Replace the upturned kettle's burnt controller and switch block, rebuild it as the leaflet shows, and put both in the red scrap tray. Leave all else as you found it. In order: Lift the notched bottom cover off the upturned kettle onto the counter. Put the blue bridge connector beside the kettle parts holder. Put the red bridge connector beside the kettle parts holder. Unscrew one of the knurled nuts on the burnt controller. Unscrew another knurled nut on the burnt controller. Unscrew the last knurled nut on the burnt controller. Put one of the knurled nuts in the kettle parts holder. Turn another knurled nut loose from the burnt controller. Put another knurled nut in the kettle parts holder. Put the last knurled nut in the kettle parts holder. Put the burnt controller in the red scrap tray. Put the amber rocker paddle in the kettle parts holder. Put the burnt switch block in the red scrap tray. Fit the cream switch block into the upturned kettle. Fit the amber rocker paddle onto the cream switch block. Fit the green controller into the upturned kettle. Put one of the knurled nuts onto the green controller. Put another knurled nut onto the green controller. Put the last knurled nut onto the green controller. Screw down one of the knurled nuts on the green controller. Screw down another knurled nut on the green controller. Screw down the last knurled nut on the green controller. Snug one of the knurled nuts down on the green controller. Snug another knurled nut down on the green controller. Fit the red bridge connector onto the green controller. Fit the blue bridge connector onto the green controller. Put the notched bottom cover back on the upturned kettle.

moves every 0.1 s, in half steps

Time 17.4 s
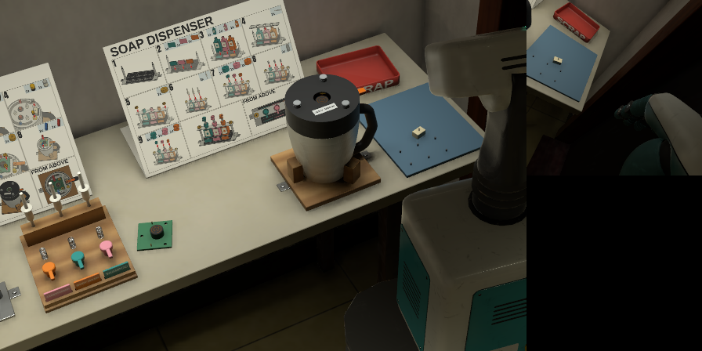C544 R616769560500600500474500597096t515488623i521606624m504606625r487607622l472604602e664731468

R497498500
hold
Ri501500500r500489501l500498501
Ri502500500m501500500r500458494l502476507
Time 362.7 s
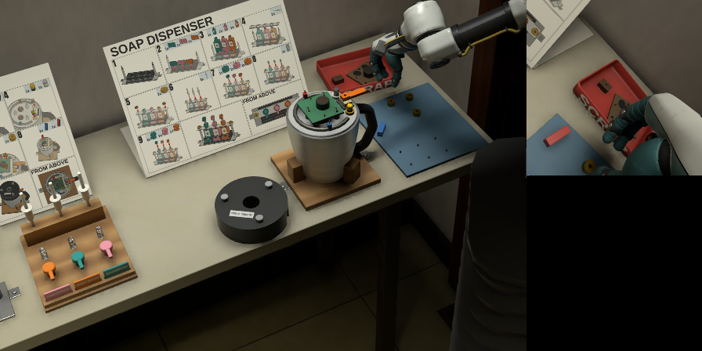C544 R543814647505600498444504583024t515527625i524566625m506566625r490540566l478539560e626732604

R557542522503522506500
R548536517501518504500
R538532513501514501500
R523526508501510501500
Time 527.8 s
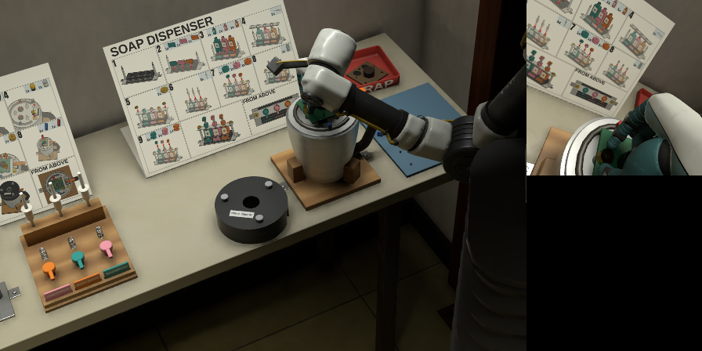C544 R495784593495600498469500595009t514530624i516563625m507545562r490541557l478540552e568775545

R497498497504402493500t500499500i499501500m500499505r500500502
R500498497504402496500i499501500r500500503l501499503
R501498496504410496500t500498501i499501500m500501504r500500504l500499504
R501500496501444499500i500501500m500501504r500500504l500499503
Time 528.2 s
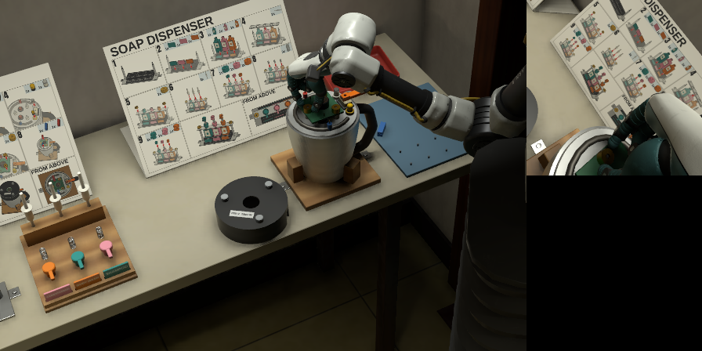C544 R495784594500600500418500558011t514529624i515565625m507545568r490541561l478539555e580776558

R500504497500478500500t501499500i500501500m500501504r500500504
R499506496r500500502l500500502
Rt501506500i500496500m500499505r500500503l501500503
R500500497t500504500
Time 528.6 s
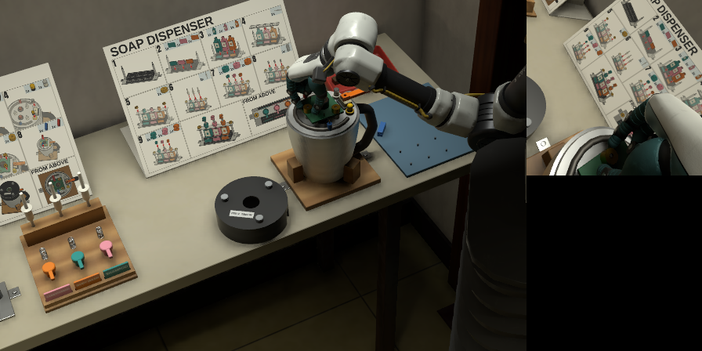C544 R495785593500600500416500554008t515531624i515564625m507544573r490540565l479539558e582776561

Rt500504500i500495500
Rt500504500l500500501
Ri500500499
Rt500504499i501494498m499500499
Rt501512495i503485495m500500497r500500497l500500498
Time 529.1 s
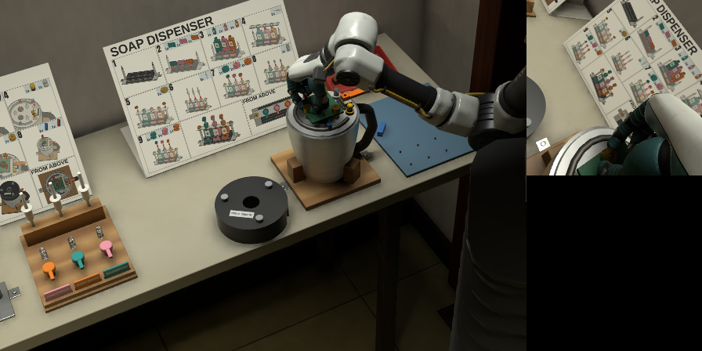C544 R495785593500600500416500555005t515533625i516562625m506544574r490540566l479539560e582775561

Rt502519492i504478492l501500497
R501498499500502500500t502520492i504478491m500500497r500500497
R501498499500512500500i502480492m500500497r500500497l501501497
R501496499500522500500m500500497r500500497
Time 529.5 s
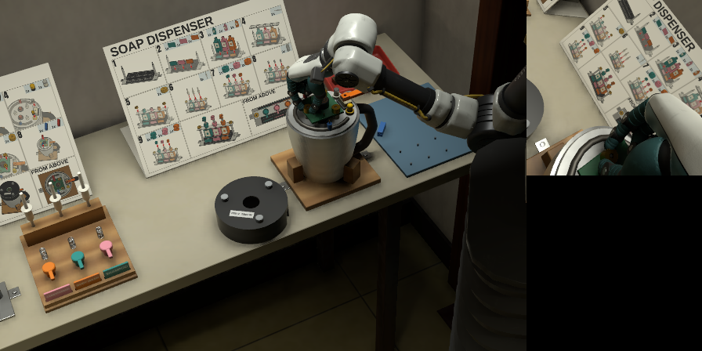C544 R494785593500600499419500559002t515534624i517559625m506544570r490540562l479540556e582776560

R501496499500526500500m500500497l500500498
R503496500501528499500m500500497r500500497l500500498
R504496501501528499500
R504496501501528499500t506520493m500500497r500501497l500501498
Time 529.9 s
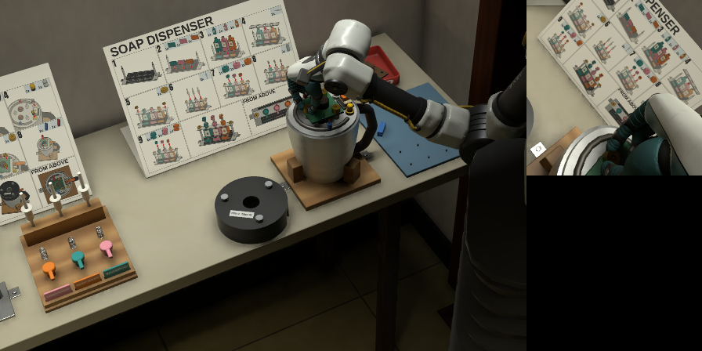C544 R494785593500600499431501573002t512534623i516559625m507544567r490540559l479540553e577776554

R506496503503528500500
R507496501503530500500i503482493m500500497l500501498
R506498500500530500500t507521492r500501498
R503498497500528500500t506518494i503485495m500501498l500501499
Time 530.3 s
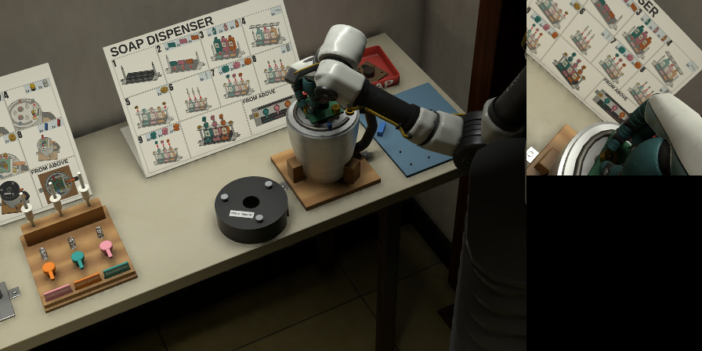C544 R494785594499600499447500585003t513533624i516559625m507544564r490542557l478541551e574776549

R503498497501528499500t506520493i503483494r499501499
R503498497501528499500t507521492i503482493r499501499
R501498499500528500500
R501498499500528500500
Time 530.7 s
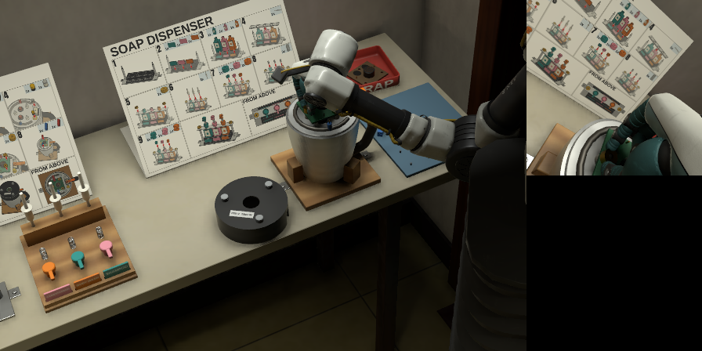C544 R494785594499600500464500593004t512534624i516559625m507545563r490542556l478542551e570776546

R503498497500530500500
R503498497499530499500
R503498497499528499500t511521493r500501500
R503498497500526500500
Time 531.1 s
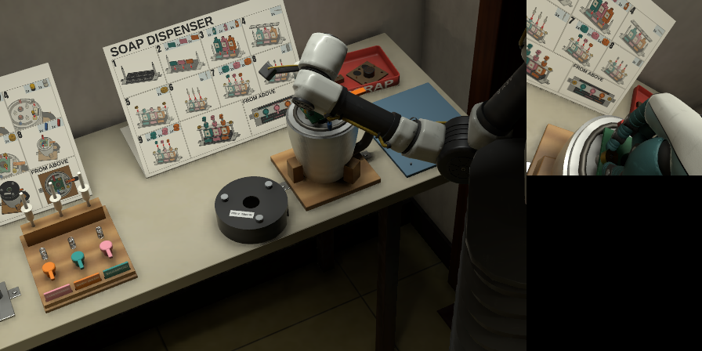C544 R494785594500600500483500598004t510533624i516559625m507545563r490543556l478542551e565774543

hold
Rt513522491
R507498499500502497500t507520492
Rt503519492
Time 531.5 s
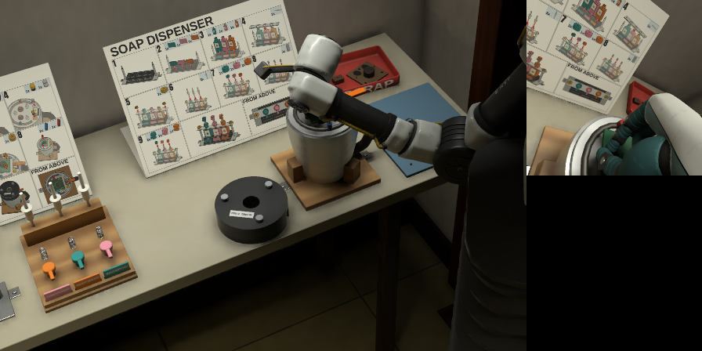C544 R494785594500600500487500599000t525548619i516556624m507545563r490543556l478542551e564774543

Rt495508497i503483493
R508494491t497496502i501494498
R507492490500500500500t500492504i500503501
R508488491t499489504i499505501
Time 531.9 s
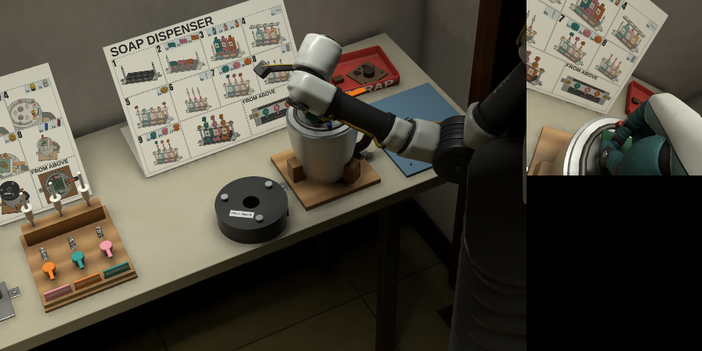C544 R494785594500600500488500599000t526549619i516558625m507545563r490543556l478542551e564774543

R507484493t499488503i499506500
R506482494t498489502i499504499
R503482497
R499486499t498495501i500502500m500500502r500499502l500499501
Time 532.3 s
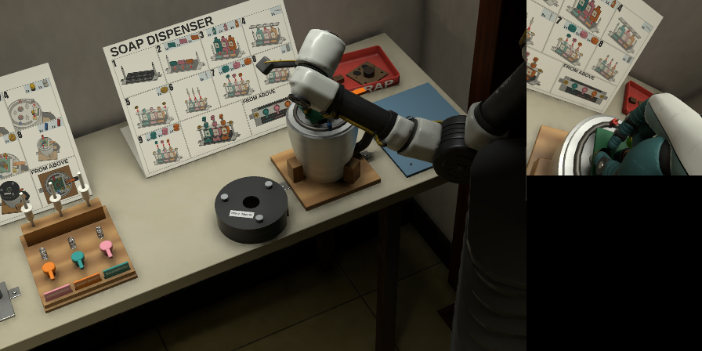C544 R495782593500600500488500599002t524537621i515563624m507545563r490543556l478542551e563773543

Rt495493502i500503501m500498504r500497503l501498503
R499494499t493492503m500497506r500496505l501498506
Rt494493502m500500505r500499506l500500504
Rt496495501i500501500m500500504r500500505l500499503
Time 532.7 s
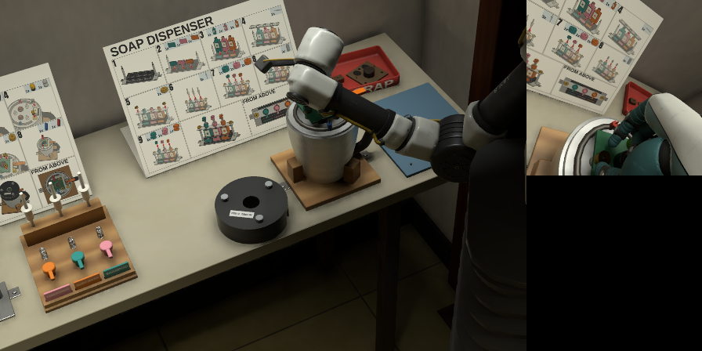C544 R495782593500600500488500599010t517529624i516566625m507543569r490540562l478540556e562773543

Rt497497500l500500502
Rm500500502r500500502
R501500499500494500500t499501500m499500504r500500502l501500503
R503508497500466500500t500507499i500494499m499500503r500500501l501500501
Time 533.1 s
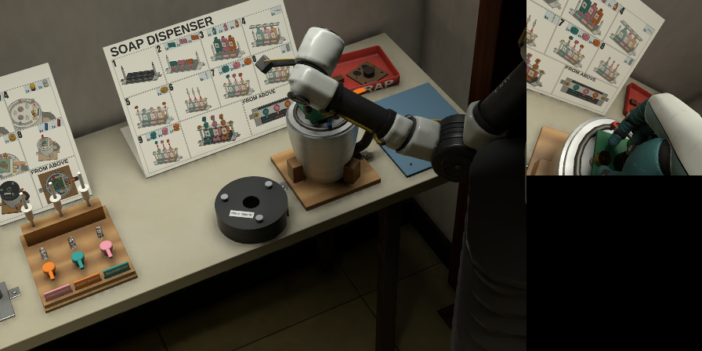C544 R494782593500600500484500599012t515528624i516567625m506543573r490540565l479539559e563773543

R504512499500436500500t500500501i499500500m500500503r500500501l501500501
R504508499500420500500t501508498i501491498m500501499r500500499l500500499
R503500497501418501500t500497501i500502501m500501501r500500501l500500501
R503496497500418503500
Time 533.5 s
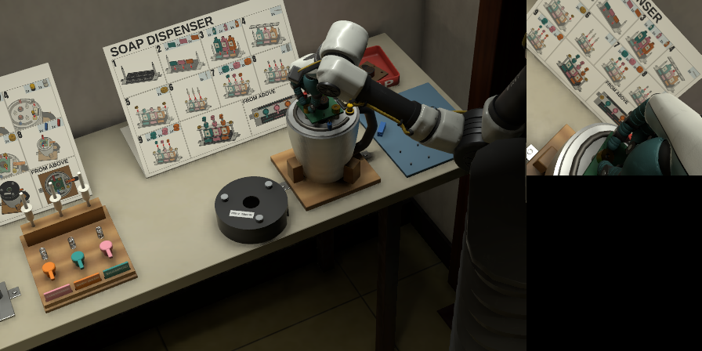C544 R495784594500600500435500576007t516531624i516563625m506544573r490540565l479539559e574776551

R501498496499426501500t499495501
R501500496500452500500
R499504496
R499504496
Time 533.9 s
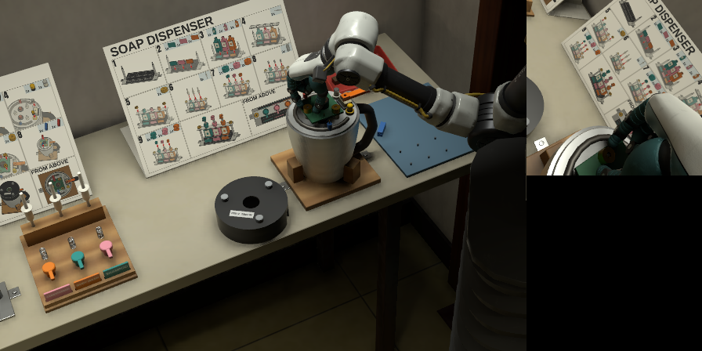C544 R495785594500600500416500555012t515528624i516566626m506544574r490540566l479539560e582776561

R499504496t500506500i500495500
Rt500505500
Rt500505500i500494500
Rt500505500i500499500
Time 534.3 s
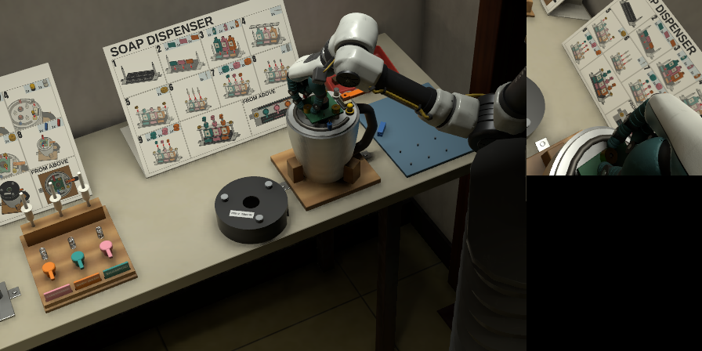C544 R495785593500600500417500555006t515532625i515562626m506544574r490540566l479539560e582776560

Rt500505500
R501500499500500500500t500502500i500495499
Rt501510497i502485496m500500498r500500498l500500498
Rt502518493i504477492m500500497r500500497
R501500499500502500500t502523490i505473489m500500497l501500497
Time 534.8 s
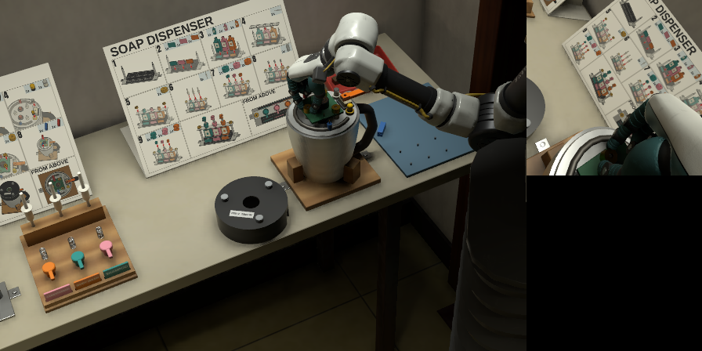C544 R495785593500600500416500555004t515533625i516560626m506544573r490540565l478539558e582776561

R503500497500512500500t502523490i504475489m500500497r500500497
R503500497500522500500t502524490i504475489m500500497r500500497l501501497
R503500500501528499500t502524491i504475489m500500497
R504498501501528499500m500500497r500500497l500500498
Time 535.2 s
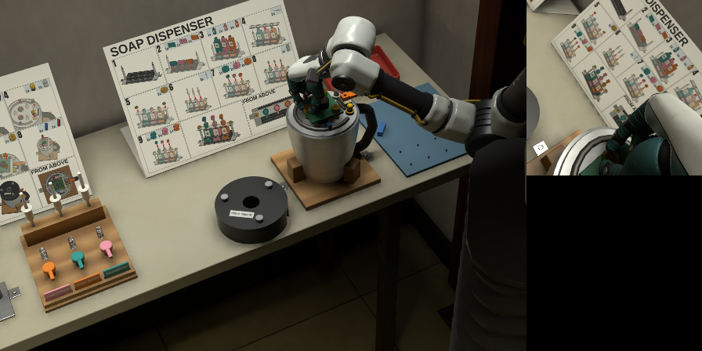C544 R494785593499600500424499565003t514534624i516559626m506544569r490540561l479540555e580776557

R506498500500528497500t504524491m500500497l500500498
R506500500499528499500m500500497r500501497l500500498
R504500499501528499500
R506500500501530499500m500500497r500501498l500501498
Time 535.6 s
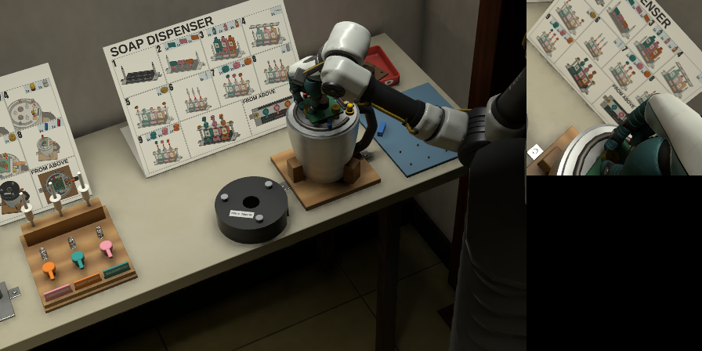C544 R494785593499600500437500578002t513534624i518558626m506544566r490541558l479540553e576777551

R506500500501530499500
R506500500500530497500t508524490m500501498r500501498
R507500501500528497500
R507500501500528500500
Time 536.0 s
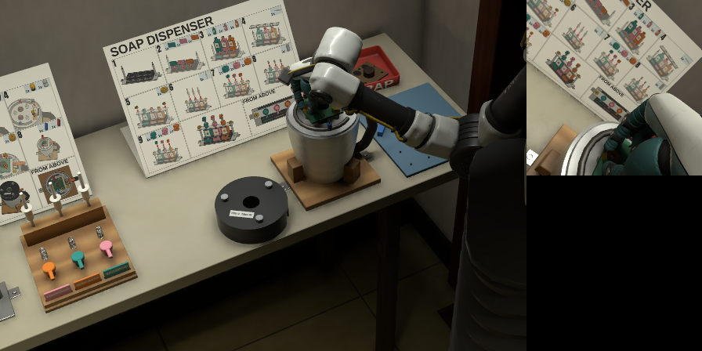C544 R494785593499600500453500588002t511534624i518558626m506545563r490542556l478541552e571776547

R507500501501530499500t511524491m500500499r499502499l500501499
R506500497500530497500
R504500496500530497500
R504500496499530499500
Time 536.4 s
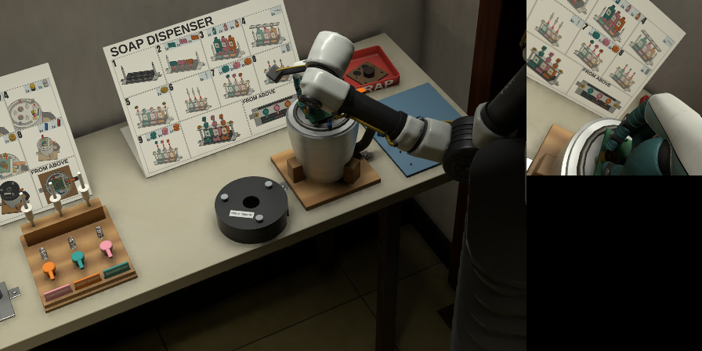C544 R494785594499600500472500596003t511534624i518558626m506545562r490543556l478542551e568775544

R506500497499528499500t512525490i502477490
R506500497500526500500
R506500497501518499500t515525490
hold
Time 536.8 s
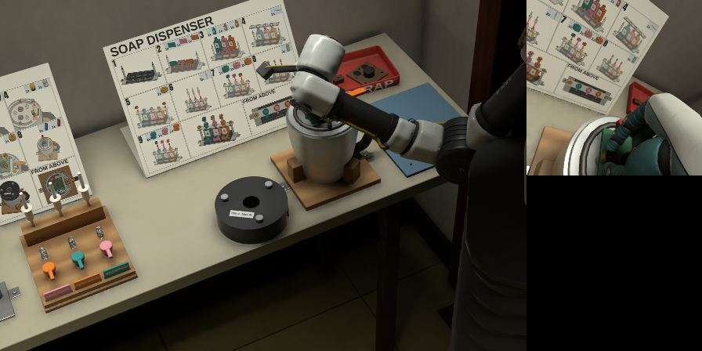C544 R494785594499600500487499599003t510534624i517558625m506545562r490543556l478542551e564774543

hold
R506500497499508499500
R506500497499516499500t516526490i503478491
R504500496499518499500
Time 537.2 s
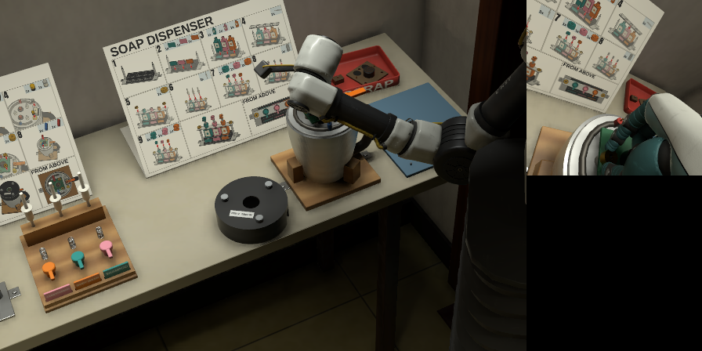C544 R494785594499600500492500600003t511533624i517558626m506545562r490543556l478542551e563773542

R504500496499518499500
R506500497500514497500
Rt493511495i504478489
Rt491505498i504479490
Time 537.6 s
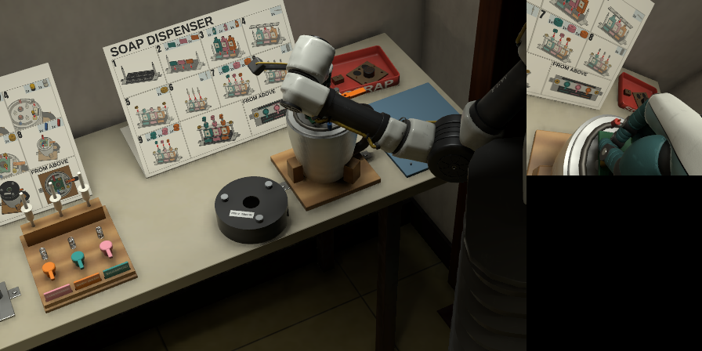C544 R494785595500600501501499600000t527552618i517553624m506545562r490543556l478542551e561772542

hold
hold
hold
R508496489t493503499i504482492m500500501r500500501l500499501
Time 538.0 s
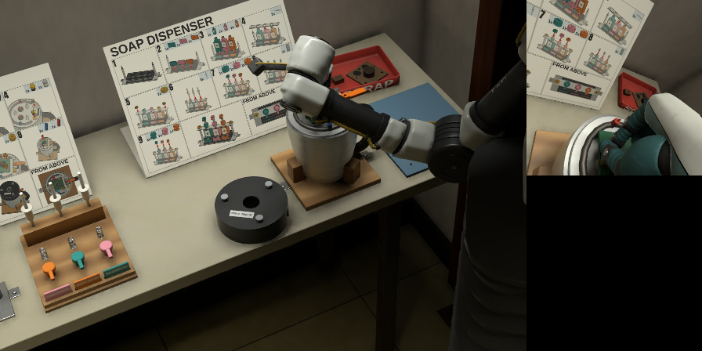C544 R494785595499600501501499600000t525552618i516554625m506545562r490543556l478542551e561772542

R508492489t491492503i501494497m500499505r500498504
R508488489t490479505i499507500m500499509r500498507l501497505
R508482489t491475506i499513501m500499507r500498508l501498507
R510480490t489471505i498513501
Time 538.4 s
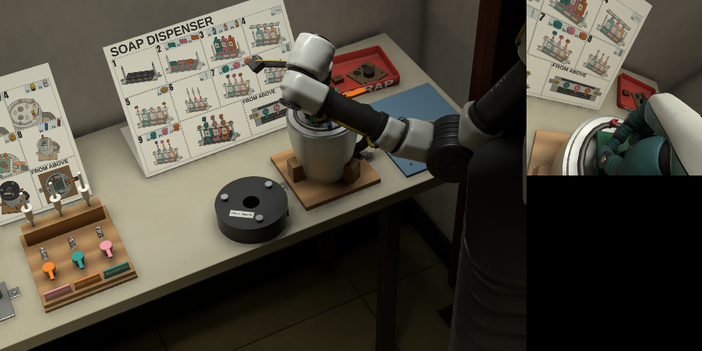C544 R494783594500600500501500600000t520539622i515563625m506544570r490541563l478539557e561772542

R508484491t488472505i499509501m500500502r500499503l501500504
R501488499t496489501i500502500m500500502r500500502
Rt500501500m500500502
Rt502506500i500499500m500500502r500500501l500500501
